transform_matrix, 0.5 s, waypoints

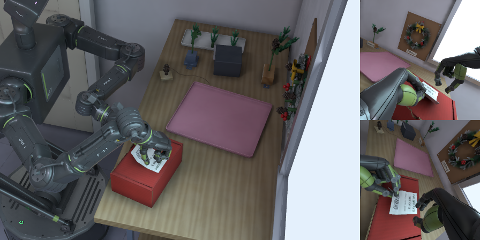R 535 -285 961, -7 -11 -99, 69 72 -13, 21, tips 15 29 124, 23 65 126, 7 64 126, -10 40 66, -22 39 60. L 475 -217 943, 59 -67 -45, -79 -59 -16, 0, tips 14 -44 123, 23 -51 125, 6 -59 124, -10 -43 56, -22 -42 51. Base. Camera 755 -1199 2051, -11 71 -70, 98 20 5
right matrix: -0.724 0.687 -0.068 0.535 0.689 0.716 -0.112 -0.285 -0.028 -0.128 -0.991 0.961; gripper: 0.021; thumb: 0.015 0.029 0.124; index: 0.023 0.065 0.126; middle: 0.007 0.064 0.126; ring: -0.010 0.040 0.066; little: -0.022 0.039 0.060
left matrix: 0.157 -0.795 0.586 0.475 -0.453 -0.585 -0.673 -0.217 0.878 -0.159 -0.452 0.943; gripper: 0.000; thumb: 0.014 -0.044 0.123; index: 0.023 -0.051 0.125; middle: 0.006 -0.059 0.124; ring: -0.010 -0.043 0.056; little: -0.022 -0.042 0.051
base: 0.000 0.000 0.000

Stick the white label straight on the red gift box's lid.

right matrix: -0.723 0.687 -0.068 0.537 0.690 0.715 -0.111 -0.263 -0.028 -0.127 -0.991 0.929; thumb: 0.015 0.028 0.125; little: -0.021 0.039 0.060
left matrix: 0.158 -0.795 0.585 0.474 -0.453 -0.585 -0.673 -0.217 0.878 -0.159 -0.452 0.940; thumb: 0.019 -0.050 0.121; index: 0.022 -0.044 0.122; middle: 0.006 -0.057 0.122
